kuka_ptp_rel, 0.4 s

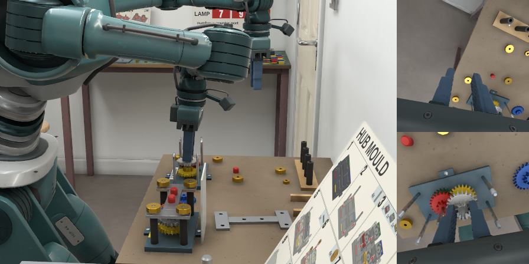R joints 81 5 -103 103 -98 77 -70, 308 59 64, -7 2 -100, -18 -98 0, 22. L joints 95 46 -95 96 -87 88 -130, 490 226 191, 1 0 -100, 2 -100 0, 28. Torso joints 393. Base. Camera 248 -1188 485, 6 96 -28, 100 -7 -1

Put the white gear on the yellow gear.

R: PTP_REL {A1 -0.89, A2 -0.15, A3 -0.82, A4 -0.64, A5 -0.95, A6 -0.73, A7 -0.18}
R: GRIP(0.0)
